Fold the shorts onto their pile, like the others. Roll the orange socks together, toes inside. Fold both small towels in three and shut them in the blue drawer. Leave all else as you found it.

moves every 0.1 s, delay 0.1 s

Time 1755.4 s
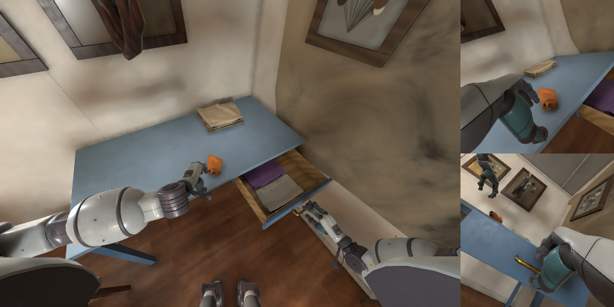C550 R602703325462560570472420553036t522530653i530587655m506587654e661587254 L471653343518595526511524404062t521483653i530401654m506401654e354604263 E500550

R494508509t500501500i500498500m500498500
R496505506t500504499i500497500
R498503503t500499500i500500501m500500501
R499501502t500502500i500499500m500501500
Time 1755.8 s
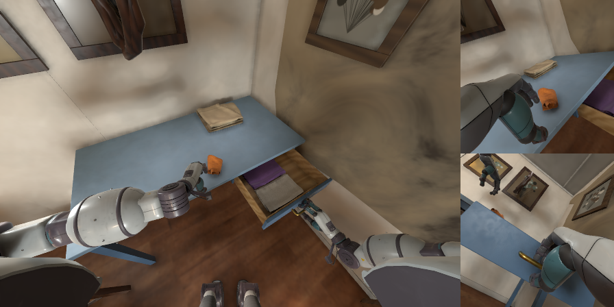C550 R600707329462560570471420553030t522533653i530583654m506584654e659590257 L471653343518595526511525404062t521483653i530401654m506401654e354604264 E500550

Rt500508499i500495499m500498500
Rt501513498i500491498m500496499 L500500500
Rt501517496i500489497m500494499
Rt501510497i500493498
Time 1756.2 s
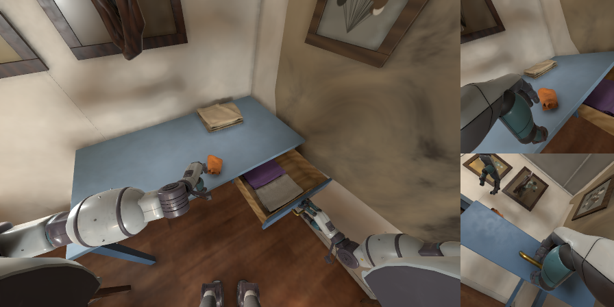C550 R599707329463560571471420553019t522540652i530578654m506581654e658591257 L471653343518595526511525404062t521483653i530401654m506401654e354604264 E500550

Rt501510497i500493498m500495499
Rt500505499i500497500
Rt500506499i500497500m500497500
Rt501511496i500495498m500497499
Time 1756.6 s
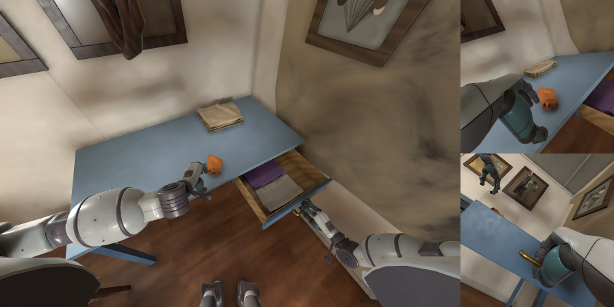C550 R599707329463560570471420553002t523550650i530569651m506575652e658591257 L471653343518595526511524404062t521483653i530401654m506401654e354604264 E500550

Rt501509496i500496498
Rt501508497i500496499m500497499
Rt502516494i500492498m500495499
hold
Rt502517494i499492498m500496500
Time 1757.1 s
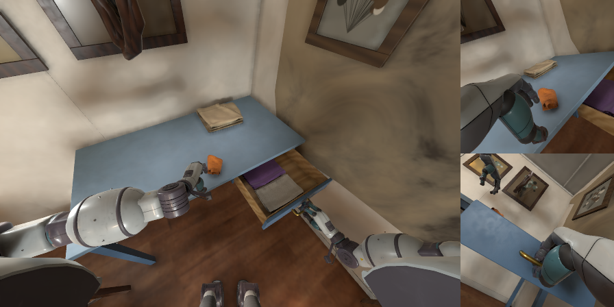C550 R599707329463560570471420553000t523551650i530566651m506571651e658591257 L471653343518595526511525404062t521483653i530401654m506401654e354604264 E500550

Rt502517494i499491497m500497500
hold
Rt502519493i500490496m500497499
Ri500490496
Rt502520492
Ri500489496
Rm500498500
hold
Rm500497499
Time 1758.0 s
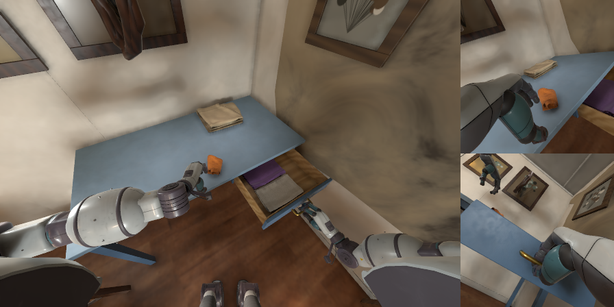C550 R599707329463560571471420553000t522552651i530565652m506566652e658591257 L470653343518595526511525404062t521483653i530401654m506401654e354604264 E500550

R499498502t502520492i499489495
R497498505
R496498508
R494498510t503521492
R493498512m500499500
